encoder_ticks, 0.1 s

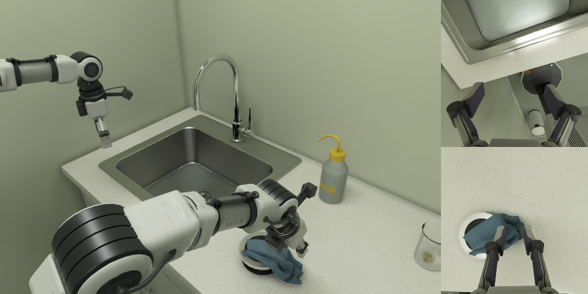R joints 145 19 79 -11 -40 -10, 692 -390 1008, 44 4 -90, 4 -100 -2, 30. L joints 154 -5 74 5 -80 -19, 577 201 1108, 0 0 -100, -35 -94 0, 96. Torso joints 519. Camera 210 -680 1632, 58 61 -54, 70 -71 -5
3702,2260,2946,1923,1591,1939,30,3801,1986,2893,2106,1142,1834,96,519

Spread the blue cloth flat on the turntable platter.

3694,2234,2925,1906,1549,2085,30,3801,1986,2893,2106,1142,1834,96,519
